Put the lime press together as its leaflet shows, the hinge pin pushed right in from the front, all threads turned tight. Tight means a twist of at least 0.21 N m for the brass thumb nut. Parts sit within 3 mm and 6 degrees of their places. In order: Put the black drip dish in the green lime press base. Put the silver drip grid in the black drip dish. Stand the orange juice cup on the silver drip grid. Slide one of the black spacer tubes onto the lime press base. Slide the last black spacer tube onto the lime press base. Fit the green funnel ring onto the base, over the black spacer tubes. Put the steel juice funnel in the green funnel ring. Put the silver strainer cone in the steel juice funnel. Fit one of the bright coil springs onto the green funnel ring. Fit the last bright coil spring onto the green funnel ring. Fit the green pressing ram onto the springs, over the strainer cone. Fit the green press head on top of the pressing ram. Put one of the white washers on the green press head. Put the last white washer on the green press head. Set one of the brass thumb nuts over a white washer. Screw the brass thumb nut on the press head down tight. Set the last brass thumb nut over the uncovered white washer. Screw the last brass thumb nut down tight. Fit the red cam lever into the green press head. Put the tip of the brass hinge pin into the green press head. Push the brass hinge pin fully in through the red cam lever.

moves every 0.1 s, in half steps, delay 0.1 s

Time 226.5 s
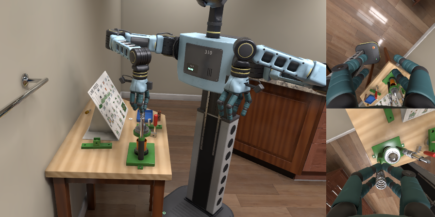C523 R481608499501600501531498595000t518496630i519509630m481516630r481484630e445547567 L565585452501600500419501441054t518535631i519465631m481464631r481535631e638550447

R496594504
R497576506
R498554504t500501499i500497499
R498530504t500495500i500502500m500499499r500502499
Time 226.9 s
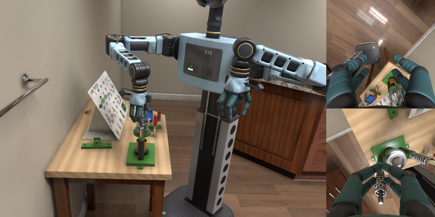C523 R480621499501600501531499595000t518496630i519509630m481517631r481483631e445553566 L565585452501600500419501441054t518535631i519465631m481464631r481535631e638550446

Rt500485501i500511501m500505500r500496500
Rt500479501i500517501m500508500r500492500
Rm500508500r500492500
Rr500495500
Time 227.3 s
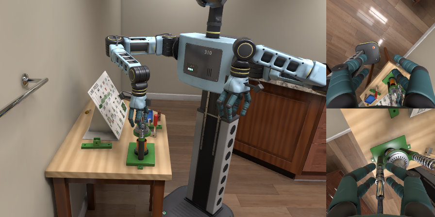C523 R480624500501600500531499595026t518479631i519521631m481522631r481478631e445554566 L565585452501600500419501441054t518535631i519465631m481464631r481535631e638550447

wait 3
Rt500501500i500499500
hold
hold
R500482503
R500462503
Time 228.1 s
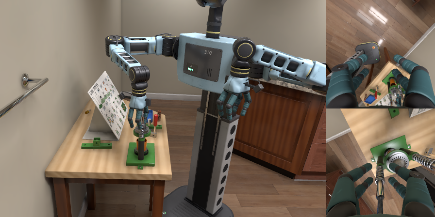C523 R480624500501600500531499595035t518475631i519525631m481526631r481475631e445554566 L565585452501600500419501441054t518535631i519465631m481464631r481535631e638550447

R500428503
R500402503
R501386504
R500384508e503450506
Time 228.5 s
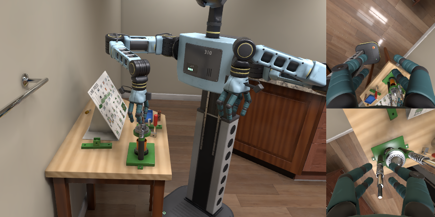C523 R480616500501600500532500595035t518475631i519525631m481526631r481474631e444551567 L565585452501600500419501441054t518535631i519465631m481464631r481535631e638550447

R495396521e501452518
R488412541501498501500
R479430571
R471444592
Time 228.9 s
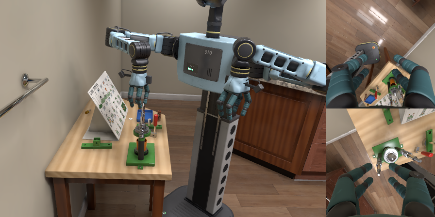C523 R479599502501600500531500595035t518475631i519525631m481526631r481474631e444544570 L565585452501600500419501441054t518535631i519465631m481464631r481535631e638550447

R474462581501500501500
R484480553
hold
R498498507
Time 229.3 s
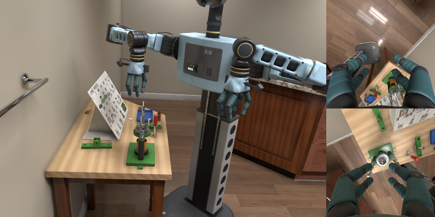C523 R476592514500600499531501595035t518475631i519525631m481526631r481474631e443542583 L565585453501600500419501441054t518535631i519465631m481464631r481535631e638550447

hold
hold
hold
B501507494
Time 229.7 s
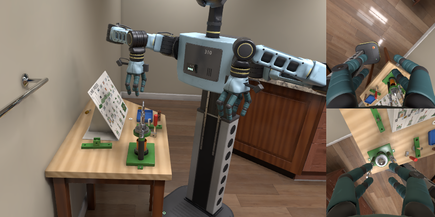C523 R475592514500600500531500595035t518475631i519525631m481526631r481474631e443542584 L565585452501600500419501441054t518535631i519465631m481464631r481535631e638550447

B504520484
B507534472
B510545463
B512554456
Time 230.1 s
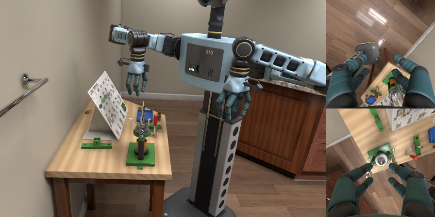C523 R477592514500600500535500594035t518475631i519525631m481526631r481474631e449542582 L564585448501600500417501445054t518535631i519465631m481464631r481535631e638550438

B514558452
B514557452
B513553456
B510545463
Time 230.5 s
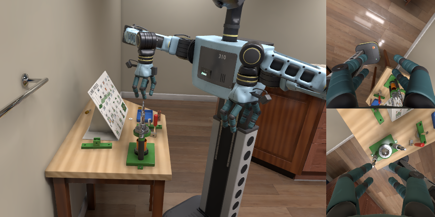C523 R486591504500600501547500588035t518475631i519525631m481526631r481474631e466542578 L563585428501600500410501456054t518535631i519465631m481464631r481535631e634550410

B507534472
B504519483
hold
hold
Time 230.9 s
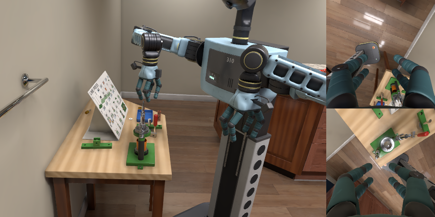C523 R490591498500600501554500584035t518475631i519525631m481526631r481474631e476542575 L561586415501600501407501464054t518535631i519465631m481464631r481535631e629550392

hold
hold
hold
hold
